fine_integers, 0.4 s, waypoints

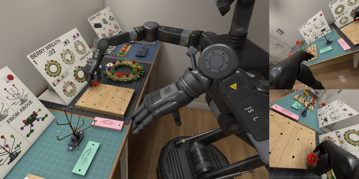R 672 -176 47, 0 0 -100, 61 79 0, 30, tips 15 16 125, 15 78 126, 6 44 74, -10 40 66, -21 39 59. L 401 338 271, 0 0 -100, -100 0 0, 96, tips 15 12 123, 21 -106 124, 4 -106 125, -13 -107 122, -28 -104 102. Base. Camera 480 663 633, -4 -80 -61, -100 4 2
67152,-17563,4708,10110,29740,-12,3048,1542,1554,12492,1527,7843,12578,625,4361,7409,-974,4009,6597,-2129,3899,5915,40138,33763,27113,22205,-22203,-22,9600,1507,1199,12309,2108,-10567,12423,401,-10621,12530,-1252,-10689,12155,-2813,-10438,10221,0,0,0

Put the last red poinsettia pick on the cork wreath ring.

67252,-17500,4694,10113,29746,-19,1960,1543,2380,12447,1530,6984,12531,626,4363,7420,-980,4016,6552,-2104,3901,5917,40127,33773,27107,22209,-22205,-36,9600,1507,1198,12309,2108,-10566,12423,401,-10620,12530,-1252,-10689,12155,-2813,-10438,10221,-7,0,1
